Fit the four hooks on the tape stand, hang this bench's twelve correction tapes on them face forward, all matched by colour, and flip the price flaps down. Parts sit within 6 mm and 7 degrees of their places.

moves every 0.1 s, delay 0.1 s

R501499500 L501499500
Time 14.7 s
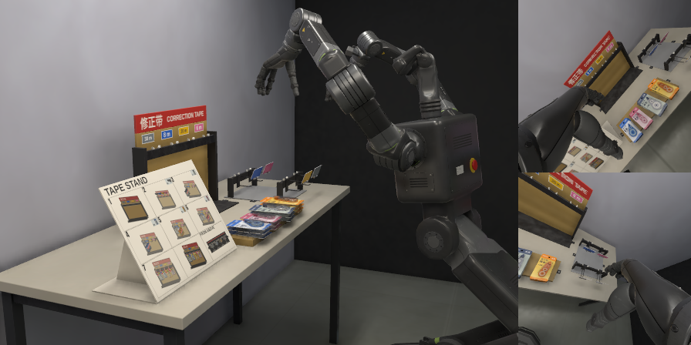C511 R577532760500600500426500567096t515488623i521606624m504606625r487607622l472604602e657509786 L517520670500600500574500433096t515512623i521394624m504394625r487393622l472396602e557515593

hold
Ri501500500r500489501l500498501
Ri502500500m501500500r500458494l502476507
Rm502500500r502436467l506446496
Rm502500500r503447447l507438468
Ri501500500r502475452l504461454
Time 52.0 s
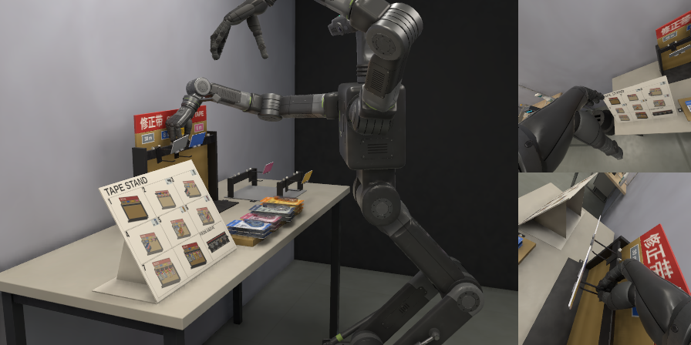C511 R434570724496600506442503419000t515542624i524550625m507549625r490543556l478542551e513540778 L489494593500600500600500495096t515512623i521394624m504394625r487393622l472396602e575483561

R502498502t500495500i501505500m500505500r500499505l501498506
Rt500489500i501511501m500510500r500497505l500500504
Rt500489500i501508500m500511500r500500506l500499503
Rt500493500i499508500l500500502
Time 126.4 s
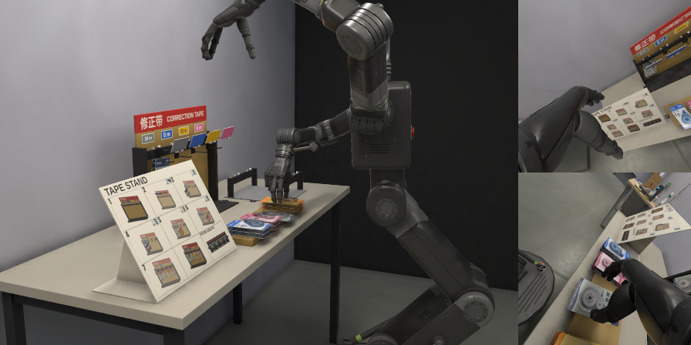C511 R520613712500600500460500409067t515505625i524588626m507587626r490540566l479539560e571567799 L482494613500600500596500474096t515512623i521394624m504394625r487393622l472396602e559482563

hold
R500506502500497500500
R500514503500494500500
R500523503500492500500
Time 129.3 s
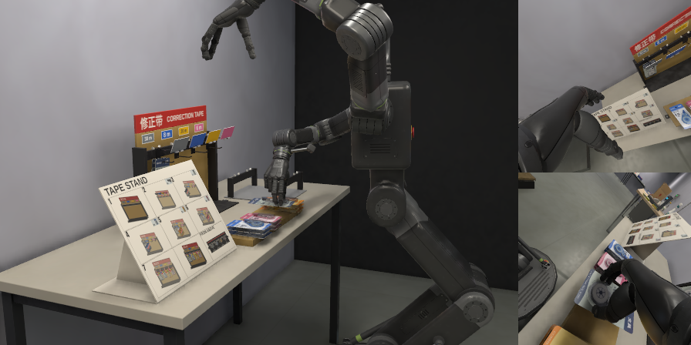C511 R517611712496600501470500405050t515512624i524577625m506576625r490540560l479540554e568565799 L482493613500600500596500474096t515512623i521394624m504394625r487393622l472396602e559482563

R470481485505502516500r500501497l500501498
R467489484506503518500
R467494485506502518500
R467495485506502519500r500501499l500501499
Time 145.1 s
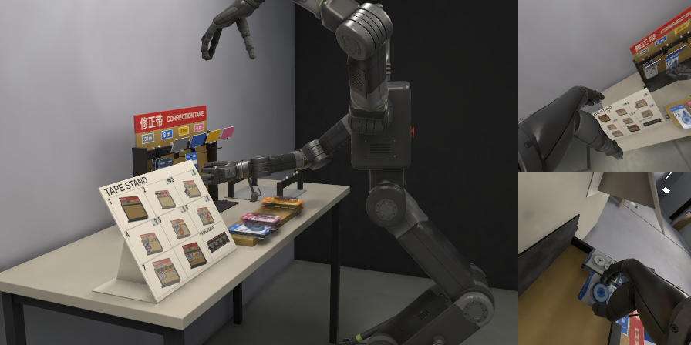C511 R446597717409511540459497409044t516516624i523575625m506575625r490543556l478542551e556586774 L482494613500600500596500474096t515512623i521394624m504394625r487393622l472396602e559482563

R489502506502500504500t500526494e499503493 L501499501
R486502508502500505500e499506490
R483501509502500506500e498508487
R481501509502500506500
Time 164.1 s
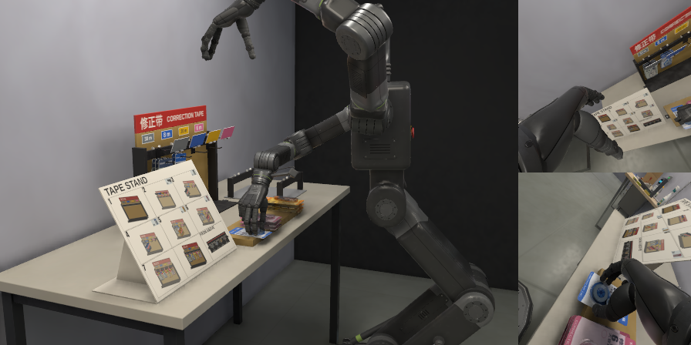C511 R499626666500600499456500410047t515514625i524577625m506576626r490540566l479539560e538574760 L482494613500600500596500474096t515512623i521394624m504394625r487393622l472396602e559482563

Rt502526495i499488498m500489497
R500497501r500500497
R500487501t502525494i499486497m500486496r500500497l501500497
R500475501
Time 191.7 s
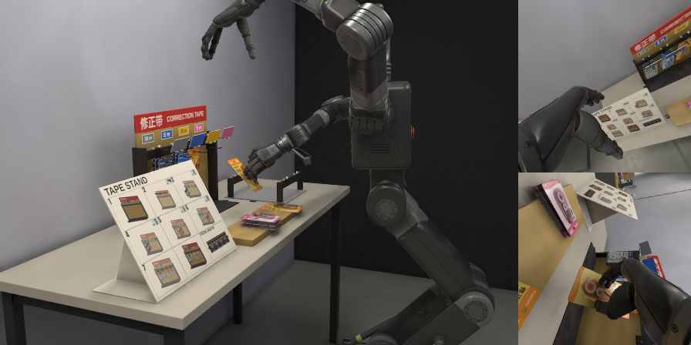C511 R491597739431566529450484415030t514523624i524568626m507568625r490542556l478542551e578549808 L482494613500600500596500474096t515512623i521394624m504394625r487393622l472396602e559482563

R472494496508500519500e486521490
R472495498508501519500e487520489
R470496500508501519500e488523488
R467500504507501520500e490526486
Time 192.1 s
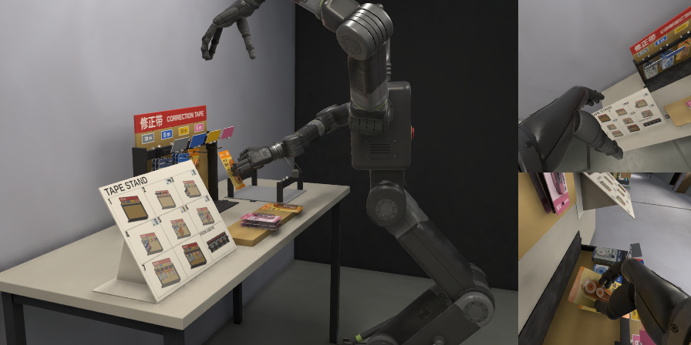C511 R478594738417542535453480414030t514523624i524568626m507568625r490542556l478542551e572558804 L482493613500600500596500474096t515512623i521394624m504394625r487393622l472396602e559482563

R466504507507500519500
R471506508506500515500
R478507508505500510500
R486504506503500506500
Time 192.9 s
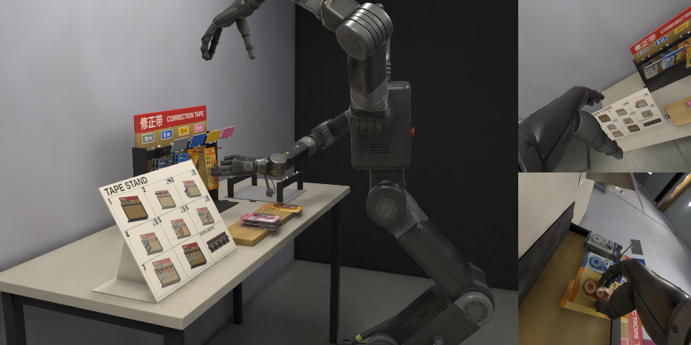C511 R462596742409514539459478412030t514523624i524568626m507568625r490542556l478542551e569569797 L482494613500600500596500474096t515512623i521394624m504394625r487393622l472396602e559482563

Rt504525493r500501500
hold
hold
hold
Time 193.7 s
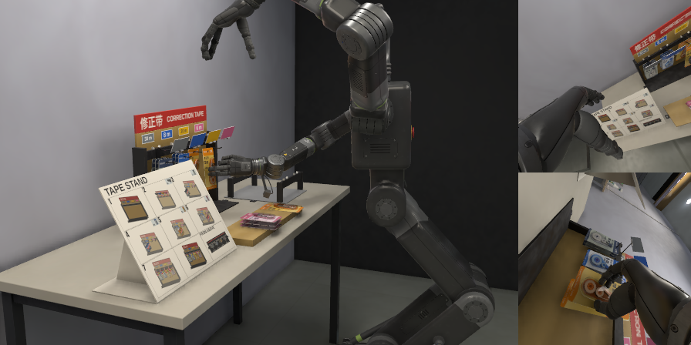C511 R459596743409513539459476412030t515523624i524568626m507568625r490543556l478542551e568570796 L482494613500600500596500474096t515512623i521394624m504394625r487393622l472396602e559482563

R488504506502500504500
R486503506502500505500
R483502508503500507500e491505491
R482501509503501508500e489504490
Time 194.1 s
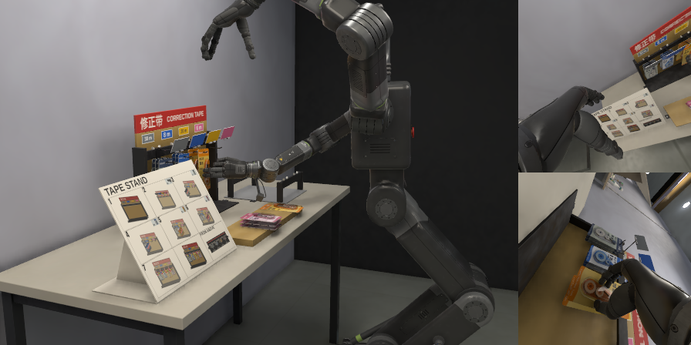C511 R453597746408505539461476411030t515523624i524568626m507568625r490543556l478542551e566573793 L482494613500600500596500474096t515512623i521394624m504394625r487393622l472396602e559482563

R483501509503501507500
R486501507502500506500
R491500505501500504500
R496499503
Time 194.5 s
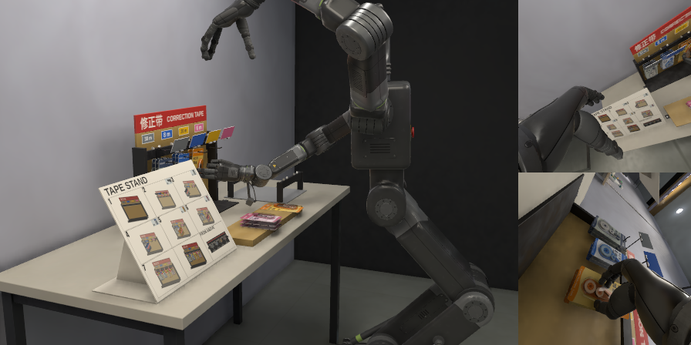C511 R447598749408496540462475411030t515523624i524568626m507568625r490543556l478542551e562574790 L482494613500600500596500474096t515512623i521394624m504394625r487393622l472396602e559482563

hold
hold
hold
R500501500
Rt501519495i499488497m499492497
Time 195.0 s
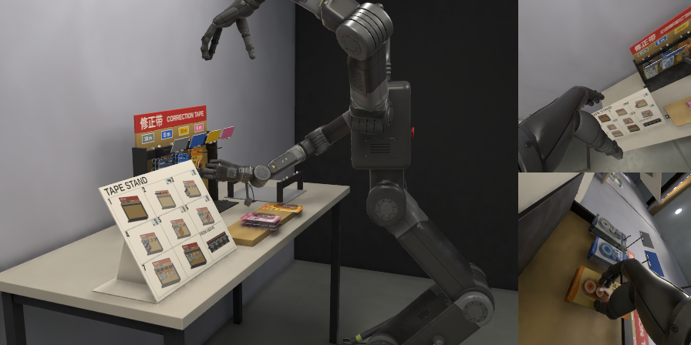C511 R446598749408496540462475411030t515523624i524568626m507568625r490543556l478542551e562574790 L482494613500600500596500474096t515512623i521394624m504394625r487393622l472396602e559482563

R501501500t500507499i500496499m500497499
Rt500499500i500501500m500501500
Rt500499500i500502500
Rt501499500i499502500m500502500
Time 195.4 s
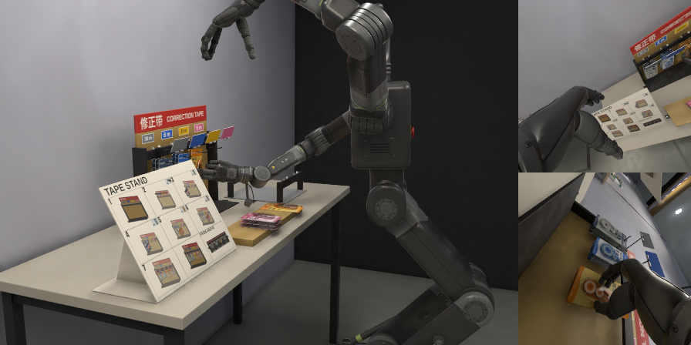C511 R447598749408496540462475411034t515520625i524570626m507569625r490543556l478542551e562574789 L482494613500600500596500474096t515512623i521394624m504394625r487393622l472396602e559482563

Rt500498500i500502500m500502500
Rt500495500i500506500m500506500r500499501l500499501
Rt500494500i500507500m500507500r500499502l501497503
Rt500497500r500498506l501498505
Rr500499504l500499503
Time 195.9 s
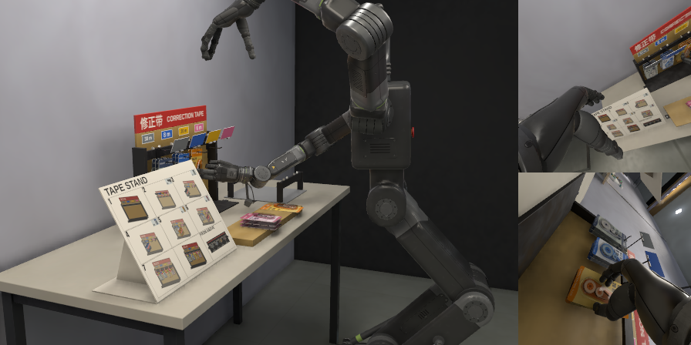C511 R447598749408496540462475411045t515516625i524576626m507576625r490542557l478540552e562574789 L482494613500600500596500474096t515512623i521394624m504394625r487393622l472396602e559482563

R501499501501500500500m500502500r500499507l500501504
R505497499501500496500t500499500i500501500l501499504
R510495497501500491500l501499504
R516491494502499486500r500500502
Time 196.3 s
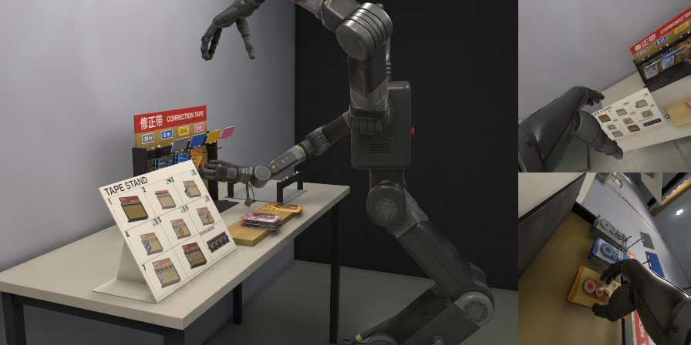C511 R448598748408499540461477411048t515515625i524578626m507578625r490540565l479539558e563573791 L482494613500600500596500474096t515512623i521394624m504394625r487393622l472396602e559482563

R520488492502499483500e505472520
R523484490501498481500e500459521
R523483491501498480500
R524484492500498479500
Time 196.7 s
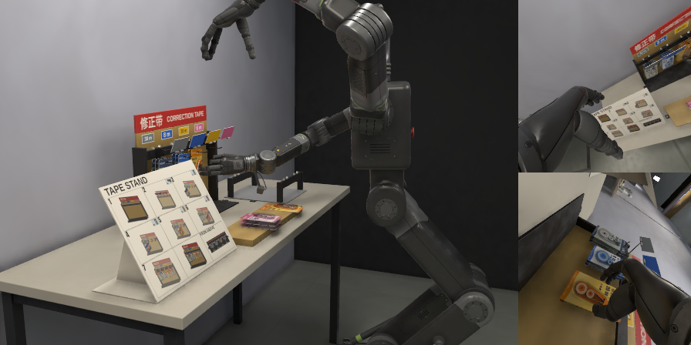C511 R456594745410519538459489409049t515515625i524579626m507578625r490540566l479539559e564559799 L482494613500600500596500474096t515512623i521394624m504394625r487393622l472396602e559482563

R526488494499499479500
R530493496497499479500
R532498499495500480500
R535503501493500480500
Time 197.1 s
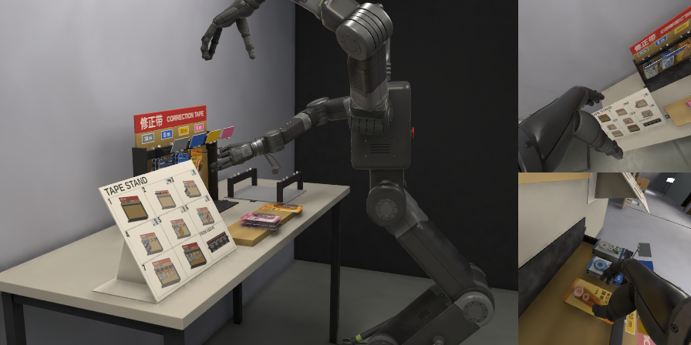C511 R467591742418545536460499409049t515515625i524579626m507578625r490540566l479539559e565541803 L482494613500600500596500474096t515512623i521394624m504394625r487393622l472396602e559482563

R537507503492500481500
R538509505492500481500e516474508
R537510505492500481500e514472506
R537510504492501481500
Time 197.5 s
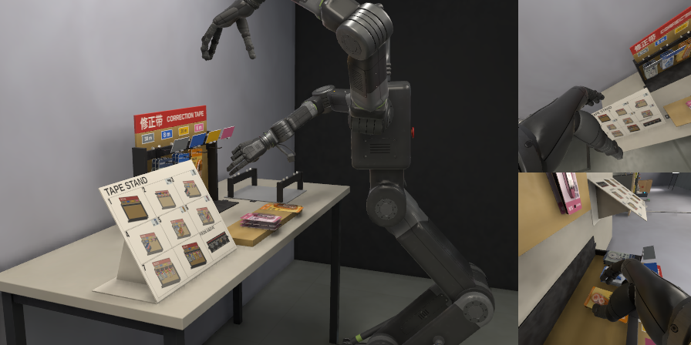C511 R483594743433568530460500408049t515515625i524579626m507578625r490540566l479539559e571530807 L482494613500600500596500474096t515512623i521394624m504394625r487393622l472396602e559482563

R537512504491501481500
R537511504491501481500e515481504 Le500500499
R536511505492500481500e515486503
R536511505492500481500e516493504
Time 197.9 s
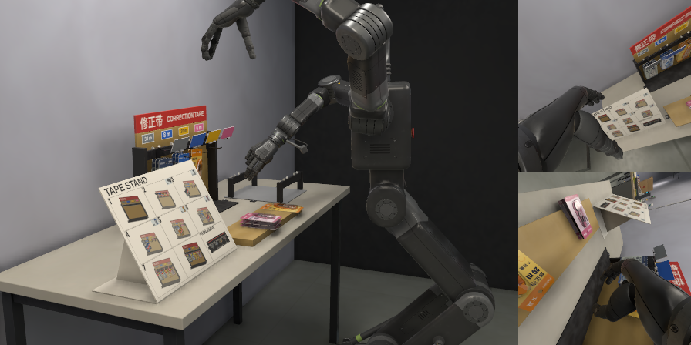C511 R499600744453586521459500409049t515515625i524579626m507578625r490540566l479539559e578523809 L482493613500600500596500474096t515512623i521394624m504394625r487393622l472396602e559483563

R536512505492500481500e518501506
R536513503491501481500e519510507
R534513502491503481500e519517507
R531516500491506482500e515521505
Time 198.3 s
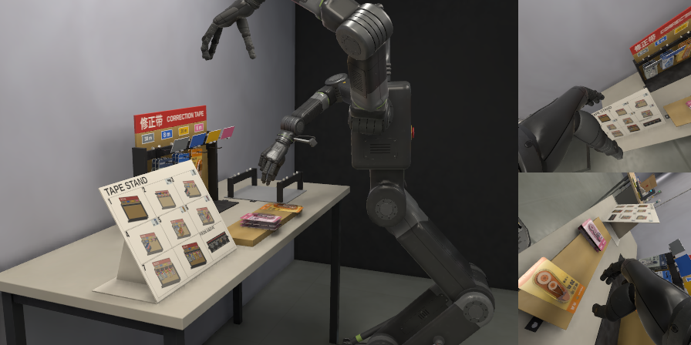C511 R514605745476597510459499409049t515515625i524579626m507578625r490540566l479539559e585526811 L482493613500600500596500474096t515512623i521394624m504394625r487393622l472396602e559482563

R526516498492508484500e514521505
R518513497494509488500e507514502
R511510498496508492500
R505506498498505495500
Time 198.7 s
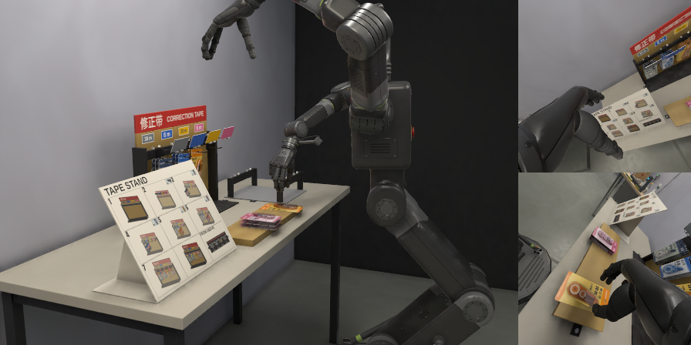C511 R525611744497600502449500414049t515515625i524579626m507578625r490540566l479539559e589532813 L482493613500600500596500474096t515512623i521394624m504394625r487393622l472396602e559483563

R503504499499503497500
hold
hold
hold
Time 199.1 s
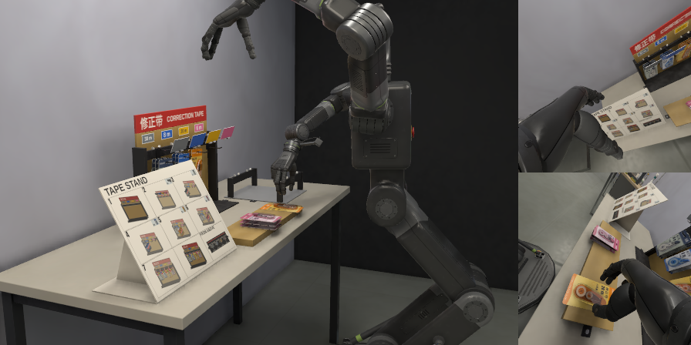C511 R526613743500600500445500416049t515515625i524579626m507578625r490540566l479539559e589533813 L482494613500600500596500474096t515512623i521394624m504394625r487393622l472396602e559483563

hold
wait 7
R499508499499498500500
R498517498499497500500
R498525498500496500500
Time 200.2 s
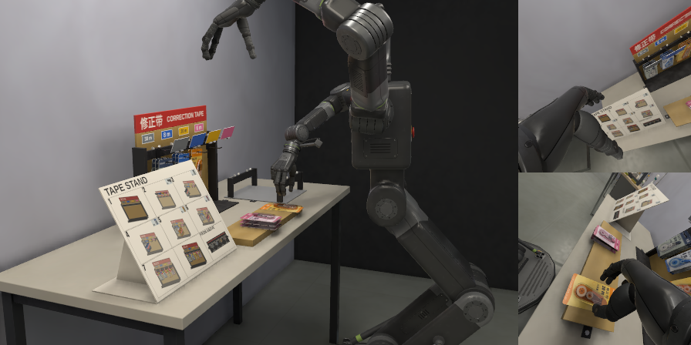C511 R526616743500600500447500415049t515515625i524579626m507578625r490540566l479539559e587534812 L483493613500600500596500474096t515512623i521394624m504394625r487393622l472396602e559483563

R498527499500496500500
R499525499
R500519500500499501500
R501510500
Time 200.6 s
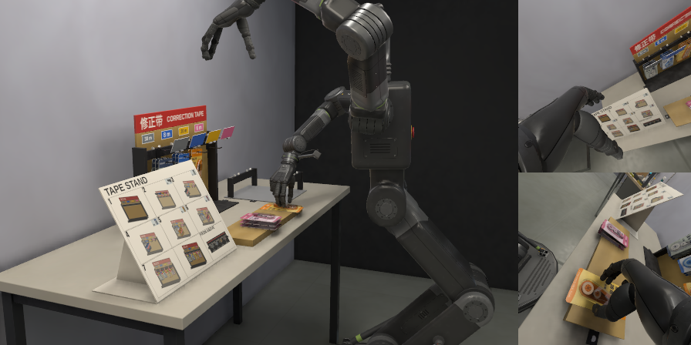C511 R525626742500600500451500413049t515515625i524579626m507578625r490540566l479539559e583538811 L482494613500600500596500474096t515512623i521394624m504394625r487393622l472396602e559483563

hold
hold
Rt500504500i500496500m500497500
Rt500506500i500494500m500495500
hold
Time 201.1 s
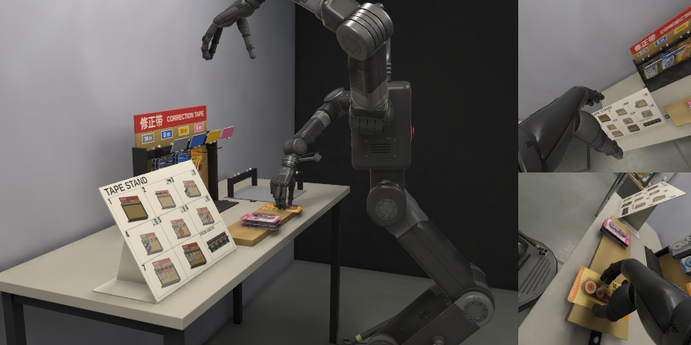C511 R525627742499600500451499413046t515516625i524577626m507577625r490540566l479539559e582539811 L482494613500600500596500474096t515512623i521394624m504394625r487393622l472396602e559483563

Rt500500499i500494500m500495500
Rt500499500i500493500m500495500
Rt500498500i500493500m500495500
Ri500493499m500495500
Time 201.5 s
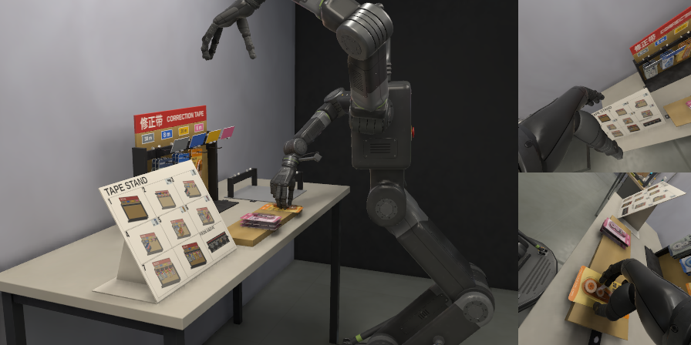C511 R525627742499600500451500413038t515517624i524570626m507570625r490540566l479539559e582539811 L482494613500600500596500474096t515512623i521394624m504394625r487393622l472396602e559483563

Ri500493499m500495500
Ri500496500m500495500
Ri500499500m500495500
Rm500495500
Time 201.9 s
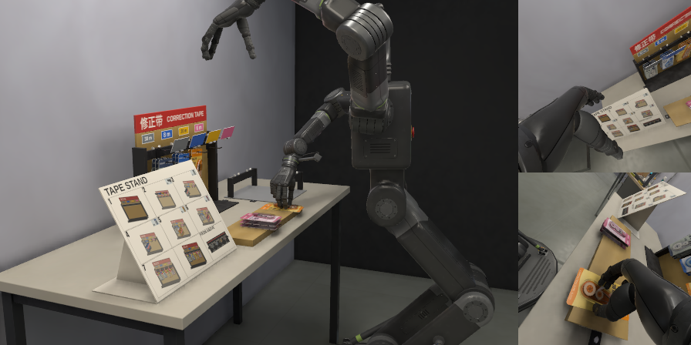C511 R525627742499600500451500413034t515516625i524564626m507565625r490540566l479539559e582539811 L482494613500600500596500474096t515512623i521394624m504394625r487393622l472396602e559483563

Rt500507499i499496499m499498499
Rt501517498i499492498m499495498r500500498l500500499
Rt502526495i498488497m499491496r500500497l501500497
R499498501t502528494i498487496m500489495
R499488501t502528493i498485495m500487495r500500497
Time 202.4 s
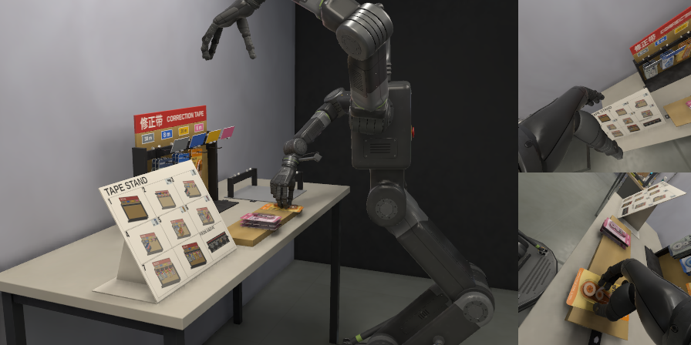C511 R525627742499600500451500413031t515518625i524564626m506563625r490540564l479539557e583539811 L482494613500600500596500474096t515512623i521394624m504394625r487393622l472396602e559483563

R499475500r500500497l501501498
R500464500l501500498e511485503
R498461499500500501500t503527493r500500497l500500498e511484503
R491463498502500506500m498487494l500500498e508486502
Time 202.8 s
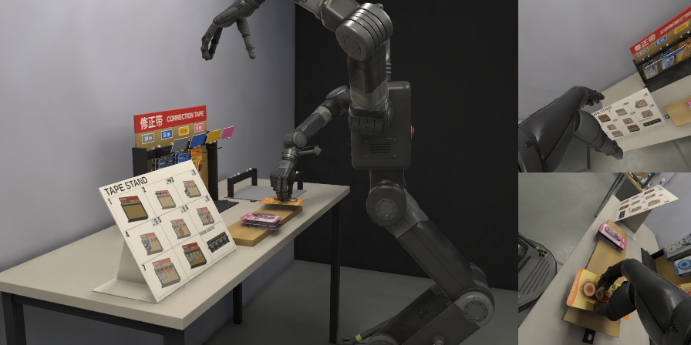C511 R525616742499600500451499413030t514518625i525563626m507563626r490540561l479539555e587534812 L482494613500600500596500474096t515512623i521394624m504394625r487393622l472396602e559483563

R483468497504501512500e503489500
R477478497506501516500r500501497l500501498
R475486497507502518500
R475491496507501518500
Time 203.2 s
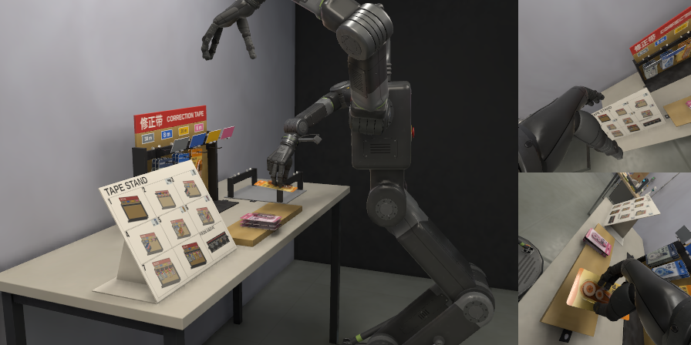C511 R517605742482598506450496413030t514518625i525563626m506563625r490541558l479540553e587531812 L482493613500600500596500474096t515512623i521394624m504394625r487393622l472396602e559483563

R475492496506501518500
R475493496506501519500r500501499l500501499
R475493496506502519500
R475493496507502519500
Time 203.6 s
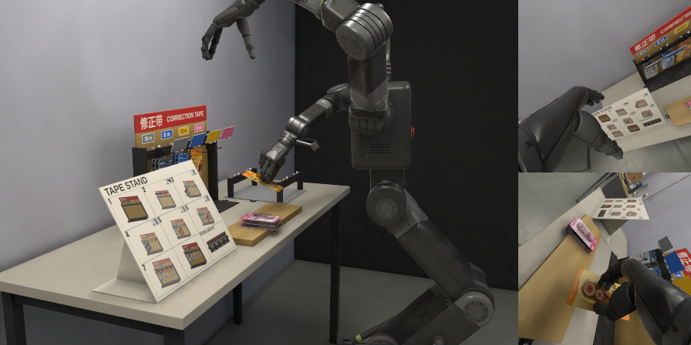C511 R506602740458589516450491414030t514518625i525563626m506563625r490542557l478541551e584536811 L482494613500600500596500474096t515512623i521394624m504394625r487393622l472396602e559483563

R474493496507501519500i497485495r499501499l500501500
R474493497507501519500
R474493497506501519500
R475493497506502519500
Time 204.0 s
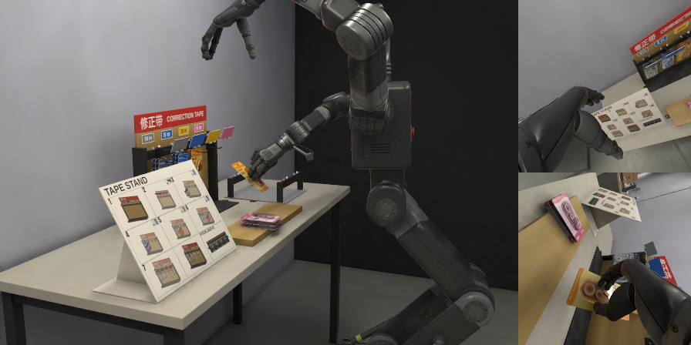C511 R495598739437574525451487414030t514518625i524563626m506563625r490543556l478542551e579545809 L482494613500600500596500474096t515512623i521394624m504394625r487393622l472396602e559483563

R474494497507502519500e488521492
R474493497507501519500
R473493497507501519500
R473496498506501518500
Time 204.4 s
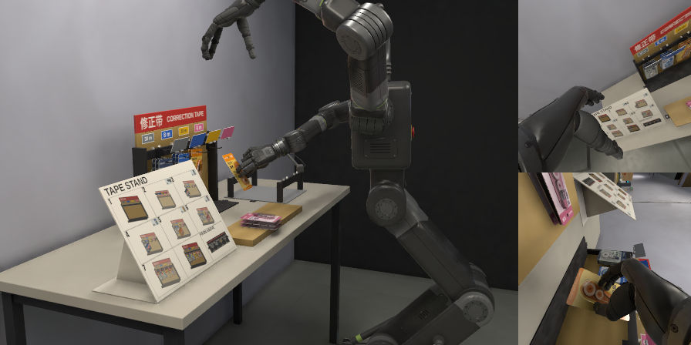C511 R483595738421553532453482413030t514518625i524563626m506563625r490543556l478542551e575554806 L482494613500600500596500474096t515512623i521394624m504394625r487393622l472396602e559482563

R471498500507502519500
R468501504507502519500
R467504507507501518500e491524486
R472506509506500514500
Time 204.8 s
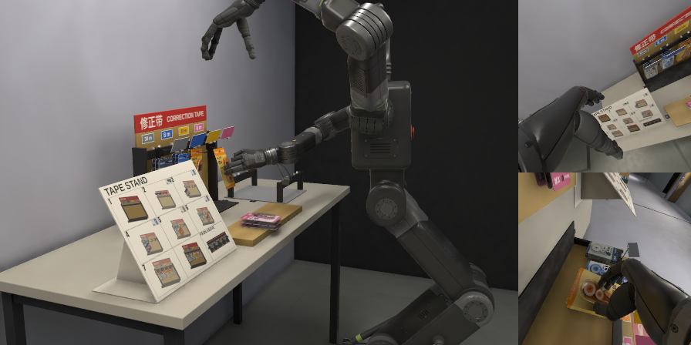C511 R470594739412528538456479413030t514518625i524563626m506563625r490543556l478542551e571565800 L482494613500600500596500474096t515512623i521394624m504394625r487393622l472396602e559482563

R480506508504500509500
R488504506502500506500
R494501504
R498500502501500501500
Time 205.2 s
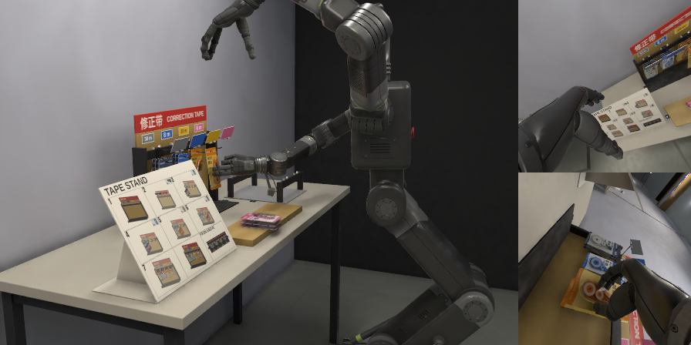C511 R462596741409515539458478412030t514518625i524563626m506563625r490543556l478542551e569569797 L482494613500600500596500474096t515512623i521394624m504394625r487393622l472396602e559482563

hold
hold
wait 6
R501498501
hold
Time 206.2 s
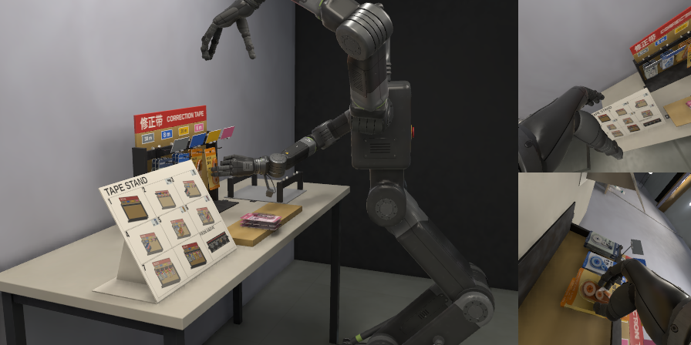C511 R462596742409514539458478412030t514518625i524563626m506563625r490543556l478542551e569569797 L482494613500600500596500474096t515512623i521394624m504394625r487393622l472396602e559482563

hold
R500500501
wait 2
R494500501498501501500
R489501501497501502500
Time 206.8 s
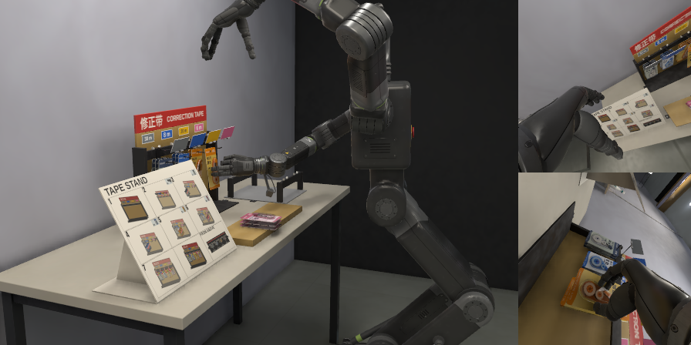C511 R462596742409514539458478412030t514518625i524563626m506563625r490543556l478542551e569569797 L482494613500600500596500474096t515512623i521394624m504394625r487393622l472396602e559482563

R488502502499500503500
R490503503501500503500
R490502505501500504500
R489502506502500505500
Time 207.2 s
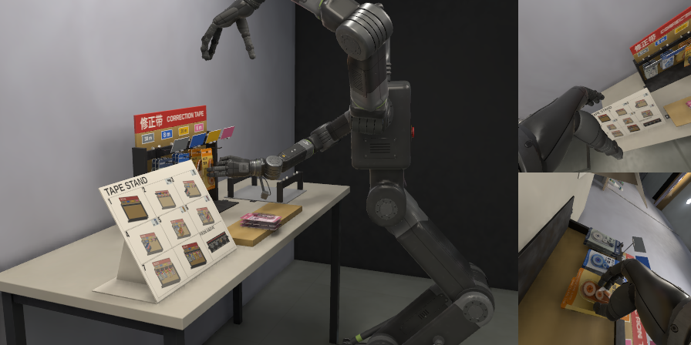C511 R457597743409511540459476412030t514518625i524563626m506563625r490543556l478542551e567572794 L482494613500600500596500474096t515512623i521394624m504394625r487393622l472396602e559482563

R486503507503501507500
R484503508504501509500
R487502506503501508500
R491501505503500506500
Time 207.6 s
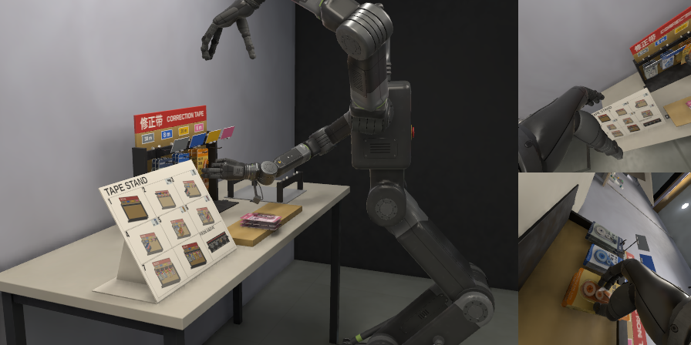C511 R451598746409500541460475412030t514518625i524563626m506563625r490543556l478542551e565576790 L482494613500600500596500474096t515512623i521394624m504394625r487393622l472396602e559482563

R495500502
R498499502501500502500t502527493i498484495m500488495
R500499501
hold
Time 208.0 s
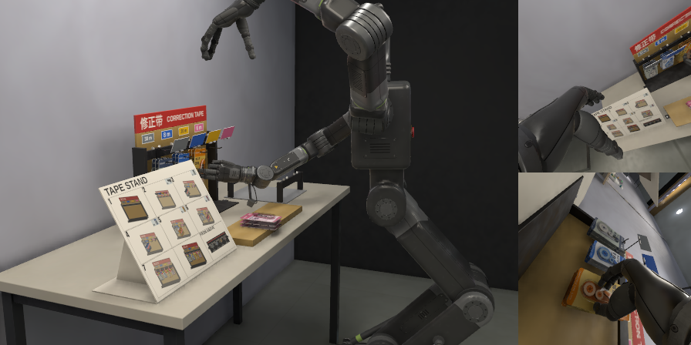C511 R449598746409495541461475411030t514518625i524563626m506563625r490543556l478542551e564576789 L482494613500600500596500474096t515512623i521394624m504394625r487393622l472396602e559482563

hold
R500500501
R500501501t502521496i498489497m499491497
Rt501507499i499496499m500497499
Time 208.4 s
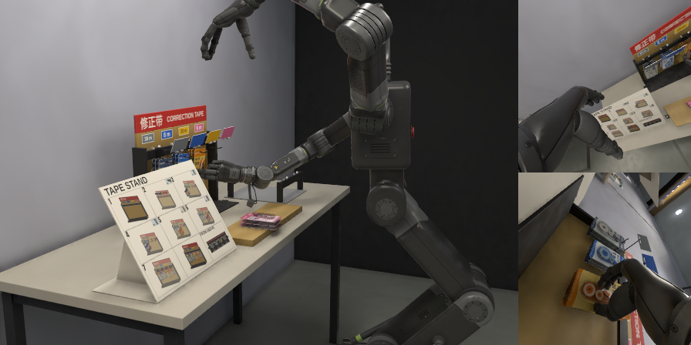C511 R449598746409495541461475411030t514518625i525563626m507563625r490543556l478542551e564576789 L482494613500600500596500474096t515512623i521394624m504394625r487393622l472396602e559482563

R501500500t500499500i500501500m500501500
Rt500499500i500501500
Rt500499500i500502500m500502500
Rt500498500i500502500m500502500
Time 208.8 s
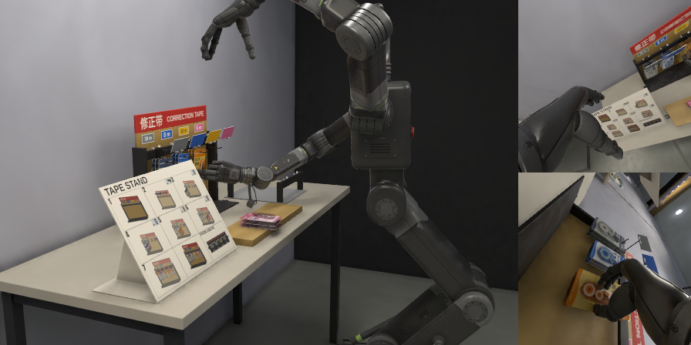C511 R449598746409495541461475411035t514515625i525565626m507565626r490543556l478542551e564576789 L482494613500600500596500474096t515512623i521394624m504394625r487393622l472396602e559482563

Rt500496499i500507499m500507499r500499501l500499501
Rt501494499i500513499m500512499r501497503l500500503
Rt501498500i499511500r500498506l500499504
Rt501502500i499506500r500499504l501498506
